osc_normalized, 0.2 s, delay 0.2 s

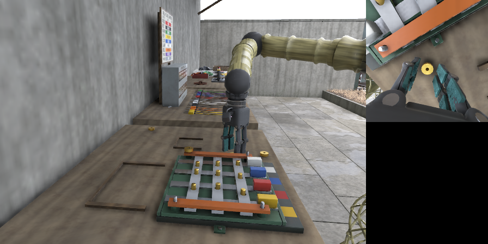R 611 -202 39, 0 0 -100, 51 -86 0, 42. Base. Camera 907 665 373, -13 -96 -26, -99 13 1

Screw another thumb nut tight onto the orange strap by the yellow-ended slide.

[0.000, 0.001, -0.027, 0.000, 0.000, 0.000, 0.25, 0.000, 0.000, 0.000]
